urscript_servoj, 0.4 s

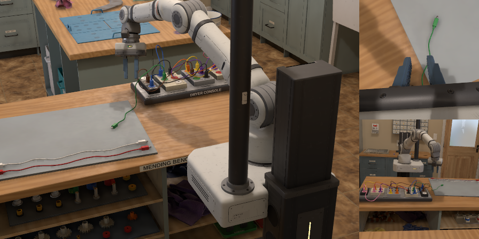R joints -16 58 49 15 92 37, 672 230 167, -38 16 -91, 40 92 -1, 26. Torso joints 544. Base. Camera -1238 728 937, 85 -30 -44, -35 -94 -2
servoj([-0.2714, 1.0122, 0.8594, 0.2624, 1.6125, 0.6511])
rq_move(194)
set_torso([0.544])
set_base([0.000, 0.000, 0.0000])

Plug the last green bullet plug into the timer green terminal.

servoj([-0.2366, 1.1492, 0.9086, 0.6278, 1.6382, 0.7913])
